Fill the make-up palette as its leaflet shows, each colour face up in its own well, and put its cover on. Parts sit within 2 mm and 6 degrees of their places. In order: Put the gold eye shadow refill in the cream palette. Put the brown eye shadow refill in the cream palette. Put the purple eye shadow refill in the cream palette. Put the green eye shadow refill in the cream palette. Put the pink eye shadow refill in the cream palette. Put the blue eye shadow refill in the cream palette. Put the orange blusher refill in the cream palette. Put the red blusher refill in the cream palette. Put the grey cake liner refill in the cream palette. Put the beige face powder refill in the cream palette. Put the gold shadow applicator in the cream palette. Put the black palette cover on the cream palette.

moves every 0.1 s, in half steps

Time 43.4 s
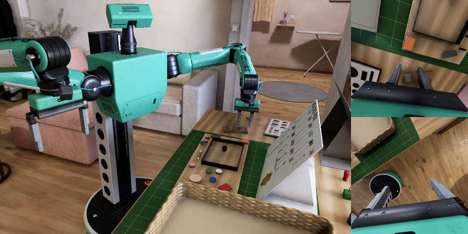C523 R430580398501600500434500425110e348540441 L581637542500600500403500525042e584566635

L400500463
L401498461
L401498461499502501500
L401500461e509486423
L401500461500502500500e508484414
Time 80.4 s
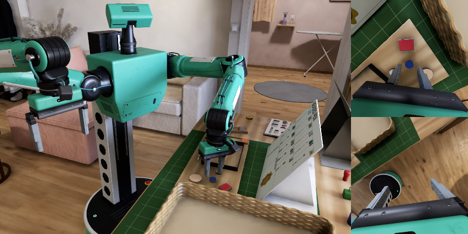C523 R430580398501600500434500425110e348540441 L536643453500600500407500464042e563566540

hold
L500500503500500500494
L500508503
L500518503500500500496
L500524503e496512493
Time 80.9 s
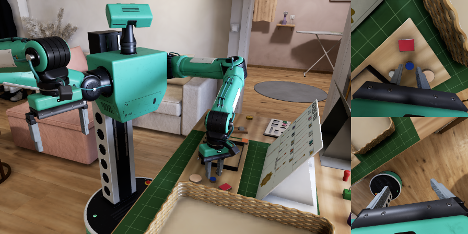C523 R430580398501600500434500425110e348540441 L536647453500600500407500464034e563567539

L500524503e496512493
L500516503e497512494
L499510504e497510494
hold
hold
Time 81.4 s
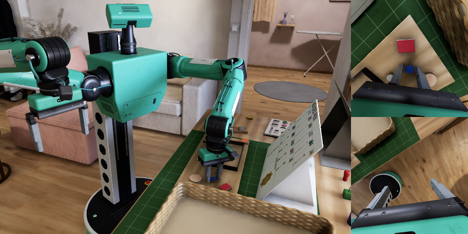C523 R430580398501600500434500425110e348540441 L536650453500600500407500464034e562569539

L500498503500500500494
hold
L499498501500500500494
hold
L500498503500500500494
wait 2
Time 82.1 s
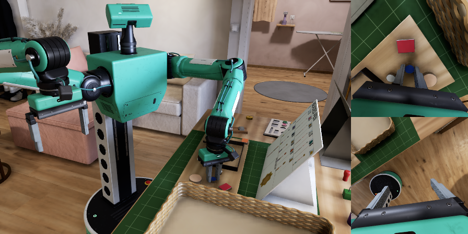C523 R430580398501600500434500425110e348540441 L536650453500600500407500464024e562569539

hold
L506480508
L515464519
L535466542
L557478565e544482561
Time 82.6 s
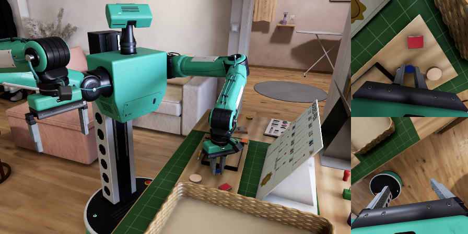C523 R430580398501600500434500425110e348540441 L542645460500600500407500464024e566565544

L568488576e547482572
L568496579500502500500e544486575
L568498579
L568498579
L568498579
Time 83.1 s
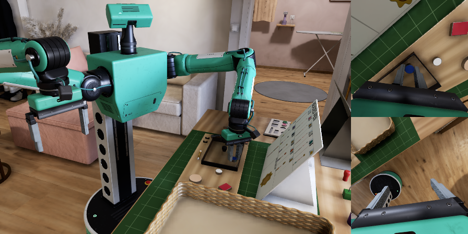C523 R430580398501600500434500425110e348541441 L561644481500600500406500465024e579562566

L568498579500502500500e527494576
L568498579
L568496579
L568500579
L570500578500502500500e513506573
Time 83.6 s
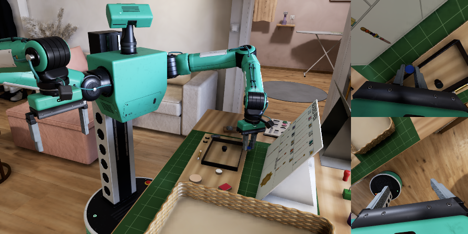C523 R430580398501600500434500425110e348541441 L581644502500600499406500466024e586562589

L568500579e509502572
L568498579e505500571
L568498579
L568498576500502500500
L568498576
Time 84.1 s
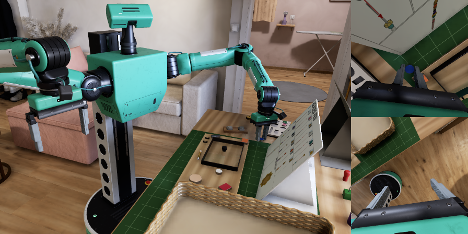C523 R430580398501600500434500425110e348541441 L601644523500600499405500467024e588564611

L570498578e496506557
L568498579e494504552
L567498578500502500500e493506551
L567500578
L570498578
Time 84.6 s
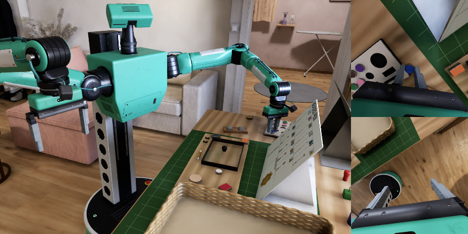C523 R430580398501600500434500425110e348541441 L620644545499600499405499468024e586566627

L570498578
L567500578e492506531
L566504576501502499500
L563506571
L548514557
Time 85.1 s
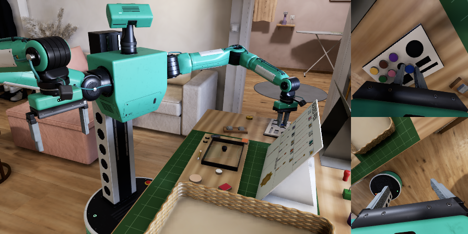C523 R430580398501600500434500425110e348541441 L639645565500600500405500469024e584569637

L532520536
L516512518
hold
hold
hold
hold
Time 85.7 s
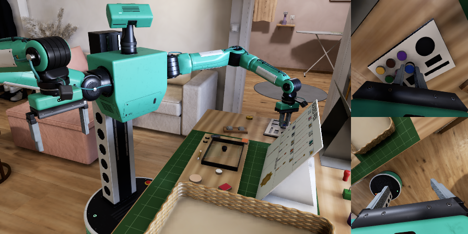C523 R430580398501600500434500425110e348541441 L642648568500600500405500469024e584571638

hold
L497498500
hold
L497498500
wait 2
L499500501
L499502501
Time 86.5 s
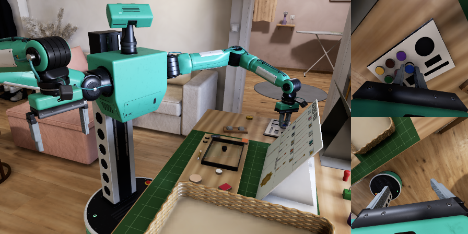C523 R430580398501600500434500425110e348540441 L642648568500600500405500469024e584571638

L500504500
L499508499
L497510500
L499508501
L499508501
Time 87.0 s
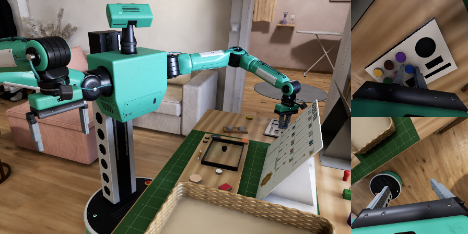C523 R430580398501600500434500425110e348540441 L642651568500600500405500469024e584572637

L499504501
hold
hold
L499502501499500501510
L499502501499500501506
hold
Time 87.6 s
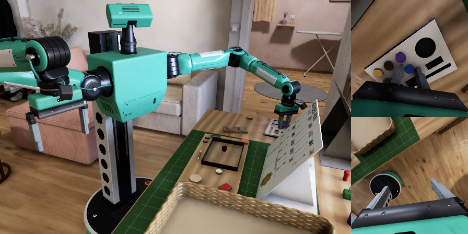C523 R430580398501600500434500425110e348540441 L642651568500600499405500469030e584572637

hold
L496492502
L493472499e500484497
L477458486500504500515
L450456469500512500500
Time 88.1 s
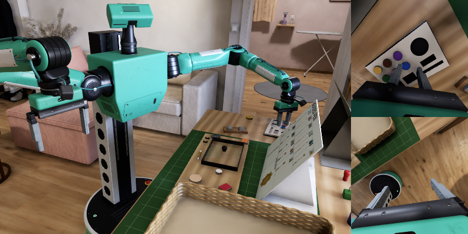C523 R430580398501600500434500425110e348540441 L638645565500600500404500472045e584569638

L430468455500520500500
L420482448500526500500
L417492445500528500500e504488484
L417496445500528500500e506486476
L417498445500530500500e506490476
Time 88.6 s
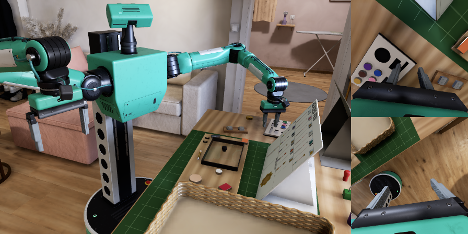C523 R430580398501600500434500425110e348540441 L616641551501600500400501497045e584566636

L417498445499530501500e509494467
L415498447500528503500e509494467
L415500447499528501500e510492457
L418502447500530500500
L420502448500530500500
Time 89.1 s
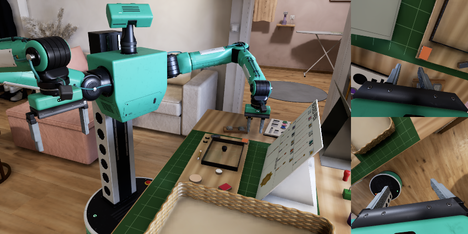C523 R430580398501600500434500425110e348540441 L592642535501600500403501525045e586564626

L431506456499524501500
L450510469499516501500
L470510482500510500500
L486504495
Le500496494
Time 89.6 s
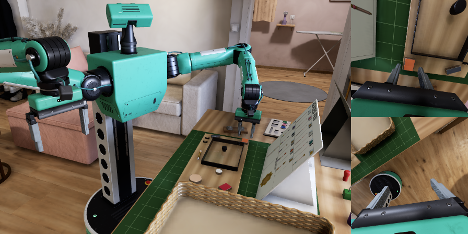C523 R430580398501600500434500425110e348540441 L582644529501600500407500536045e587564618

L500500503499500501500
hold
hold
hold
L499506501500500500494
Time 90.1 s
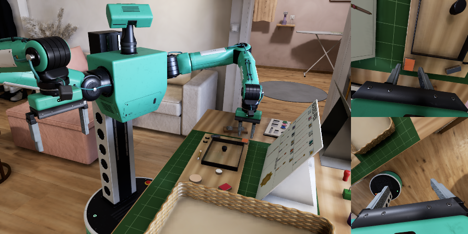C523 R430580398501600500434500425110e348541441 L583644529500600500407500536045e587564618

L500516503
L501522501500500500494
L501524501
L499518501
L499508501
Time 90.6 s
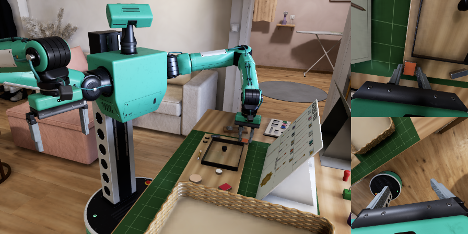C523 R430580398501600500434500425110e348541441 L583650529500600500407500536038e588566617

L499502501
L500500503
L500500503500500500494
hold
L499498501500500500494
